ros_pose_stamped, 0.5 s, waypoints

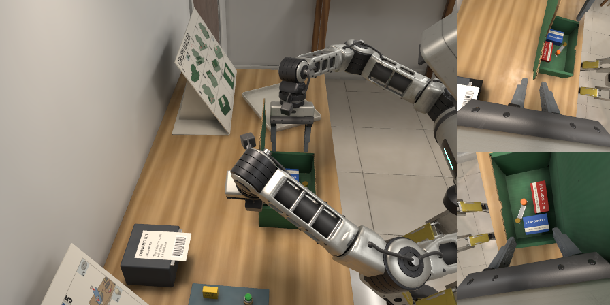R 484 -85 971, -1 29 -96, 100 6 0, 75. L 558 174 1037, 0 -52 -85, -100 1 -1, 26. Base. Camera 523 795 1688, 11 -76 -64, -99 -12 -3
right_pose: {position: {x: 0.4839, y: -0.0852, z: 0.9713}, orientation: {x: -0.680, y: -0.719, z: -0.102, w: 0.106}}
right_gripper: {position: 0.0754}
left_pose: {position: {x: 0.5578, y: 0.1742, z: 1.0372}, orientation: {x: 0.676, y: -0.685, z: 0.194, w: 0.191}}
left_gripper: {position: 0.0262}
base: {forward: 0.0000, left: 0.0000, turn_left: 0.000}

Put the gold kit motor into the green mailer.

right_pose: {position: {x: 0.4820, y: -0.2116, z: 0.9765}, orientation: {x: -0.529, y: -0.845, z: -0.043, w: 0.067}}
right_gripper: {position: 0.0724}
left_pose: {position: {x: 0.5577, y: 0.1740, z: 1.0375}, orientation: {x: 0.676, y: -0.685, z: 0.194, w: 0.190}}
